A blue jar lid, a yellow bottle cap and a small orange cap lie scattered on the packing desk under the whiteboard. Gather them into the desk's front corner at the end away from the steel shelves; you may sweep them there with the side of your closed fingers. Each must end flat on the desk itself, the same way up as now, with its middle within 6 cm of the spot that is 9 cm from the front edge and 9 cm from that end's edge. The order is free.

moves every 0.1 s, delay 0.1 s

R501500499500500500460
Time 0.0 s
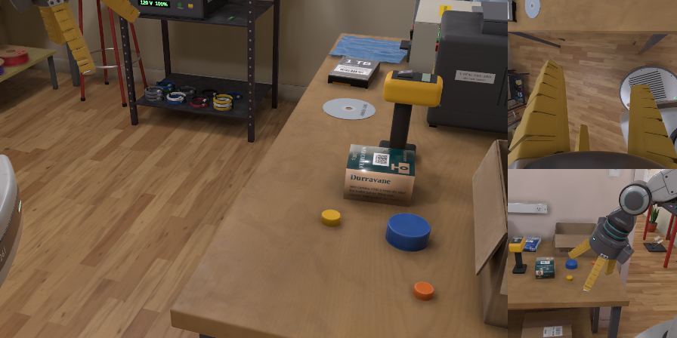C530 R445563452527591531511529405101e389480388

R504502499500502501460
R510504498501506501460
R520509496503513502500
R531514494504521504460
R543519492505527505460
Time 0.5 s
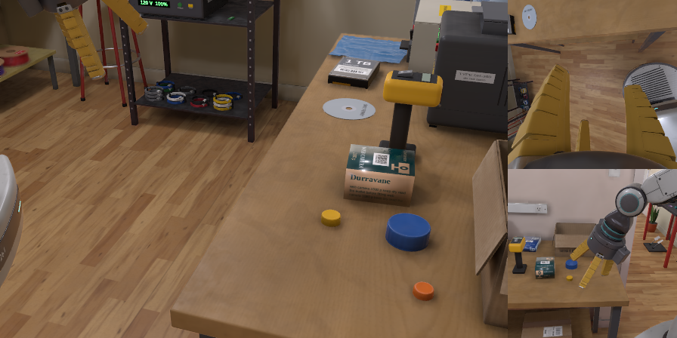C530 R451565452529591529497531405085e391479391

R553523490506532506460
R557526488508534506460
R558526487508534505460
R558526487508533505460
R559526487509533504460
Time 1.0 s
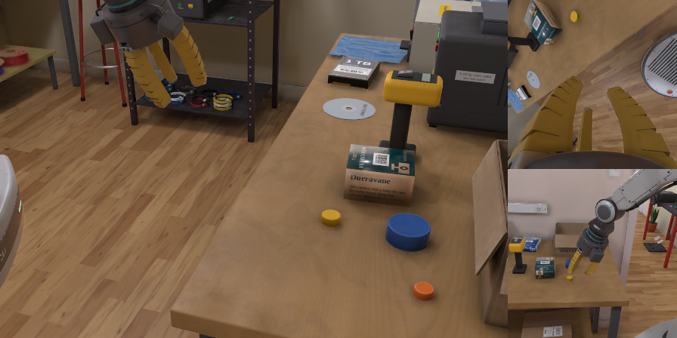C530 R480579448534592521438539432038e415483407

R559526487509532504462
R558525487509531504500
R557525488509530504500
R557526488509529503500
R557526488509528503500
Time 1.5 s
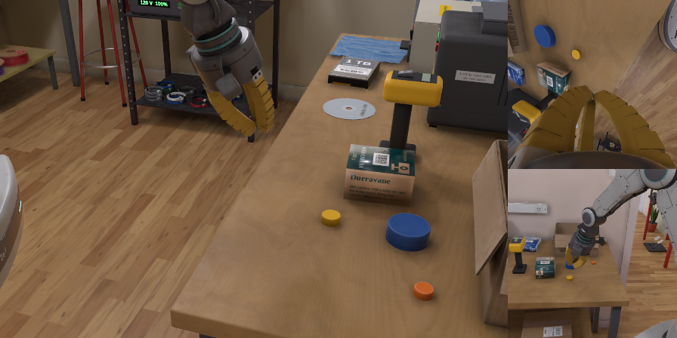C530 R510593443537592515410539482002e440496413

R556526489509528503500
R551529494509526502500
R543532500508522502500
R531530504507517501500
R520524506505512500500
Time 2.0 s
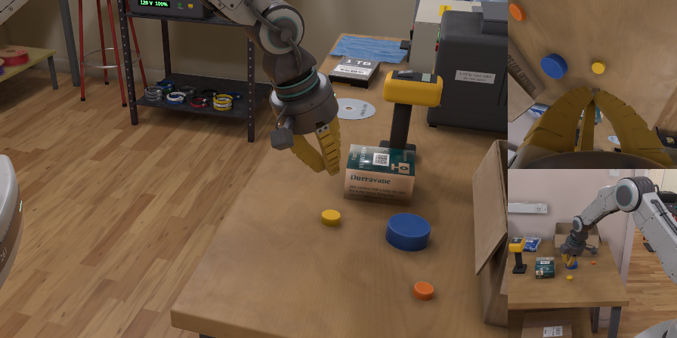C530 R533608441537592512409533524001e457512416

R510515505503507500500
R504508503502503500500
R502503501
hold
R500499500
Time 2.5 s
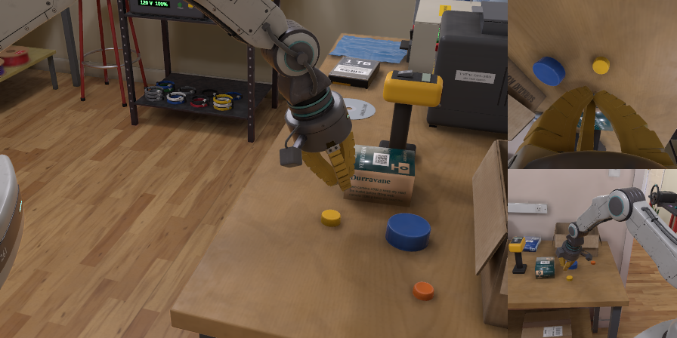C530 R537614443538592513411532534001e463520418

hold
hold
hold
hold
R499499498
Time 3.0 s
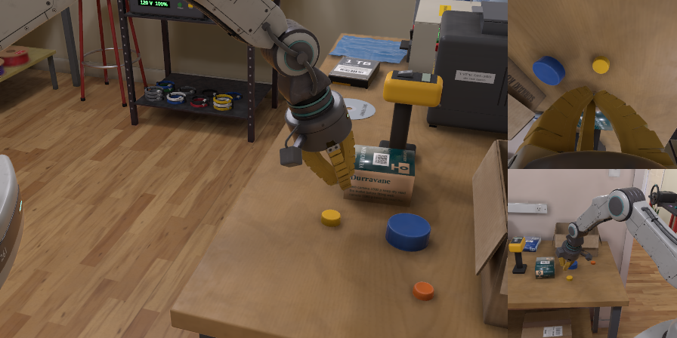C530 R537614444538592513411532534001e463520418

hold
hold
hold
R503505500500501500500
R505512501501501500500
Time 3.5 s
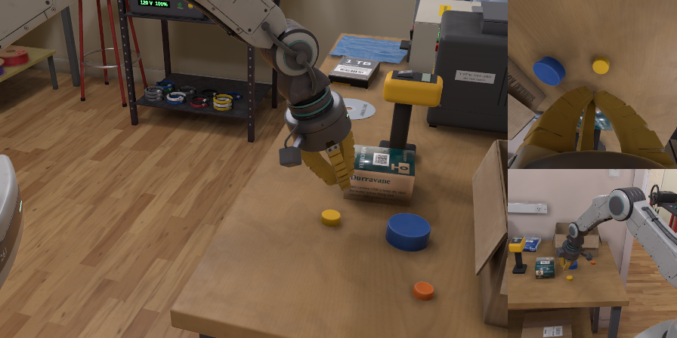C530 R538614444538592513412532534001e463521418

R507523502501502500500
R508527502
R503525499
R496516495500500500500
R487508488500501501500
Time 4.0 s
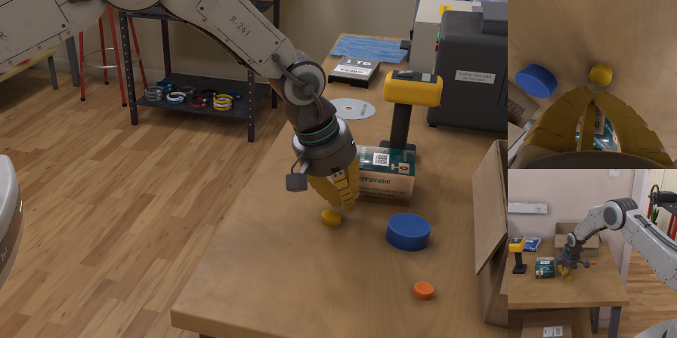C530 R540626444538592513412531536001e467529419

R481502481499501501500
R475499475499502501500
R472499472499502502500
R471500471499502502500
R472500471499502502500
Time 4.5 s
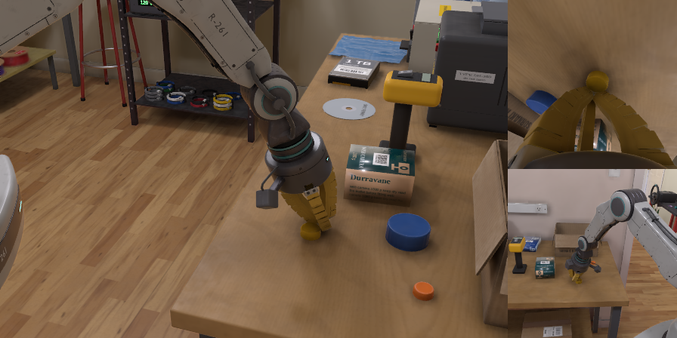C530 R528627433536593510412530538001e464521415

R471501471499502502500
R471500471499502502500
R472500470499502501500
R473500471499502501500
R475501473499502502500
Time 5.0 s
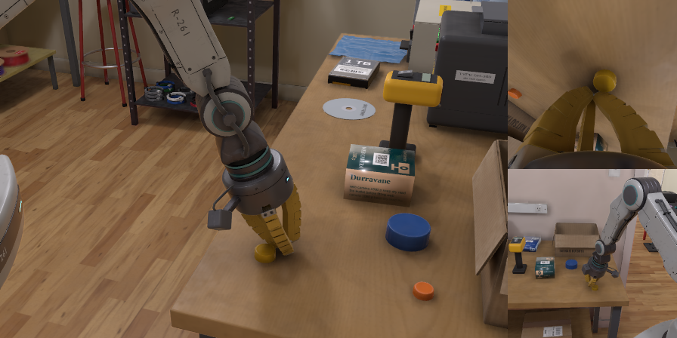C530 R513627418535593507413529541001e460513408

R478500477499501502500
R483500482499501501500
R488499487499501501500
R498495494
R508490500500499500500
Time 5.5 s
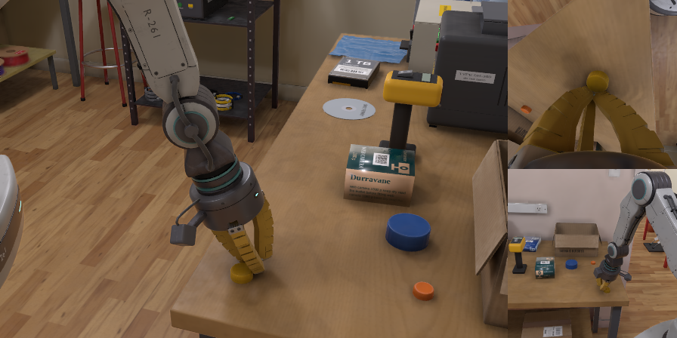C530 R504627409533594504414528542001e457509403

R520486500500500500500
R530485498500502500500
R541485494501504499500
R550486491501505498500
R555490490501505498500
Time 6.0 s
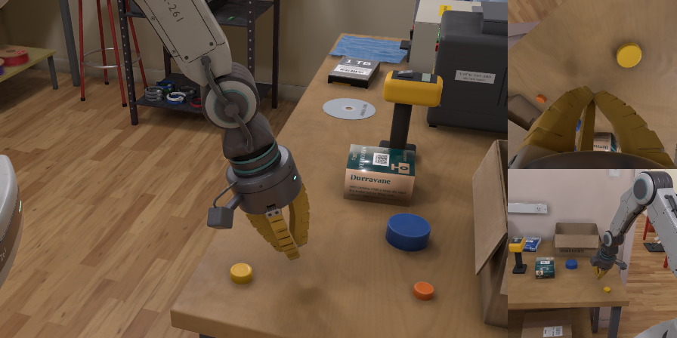C530 R522618408535594504416529546001e459510401

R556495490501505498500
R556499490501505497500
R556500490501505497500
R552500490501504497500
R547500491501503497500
